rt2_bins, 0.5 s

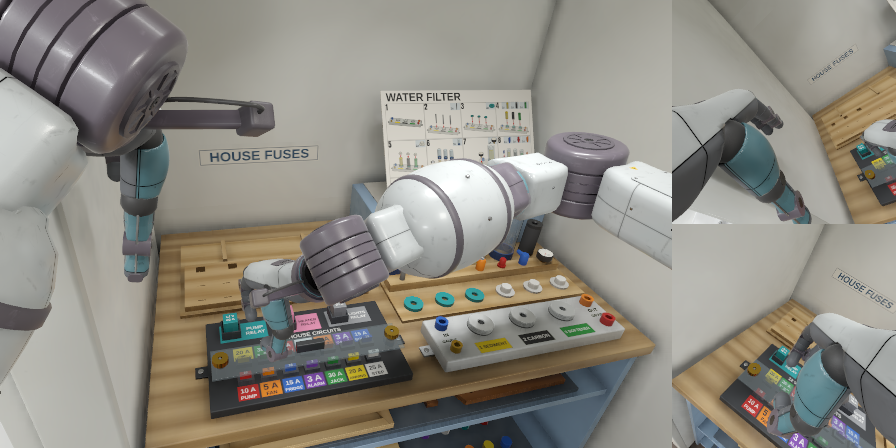R 620 216 140, 5 16 -99, 100 7 6, 26, tips 24 26 133, 25 90 135, 9 54 93. L 575 359 410, 25 9 -96, -97 9 -24, 119, tips 22 14 152, 30 -130 154, 6 -130 154. Base. Camera 132 362 650, 75 -41 -52, -44 -90 7

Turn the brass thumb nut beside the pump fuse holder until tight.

0 99 94 142 127 129 117 199 128 128 128 128 128 128 128 128 128 128 128 128 128 128 128 0 128 128 128 128 128 128 128 128 128 128 128 128
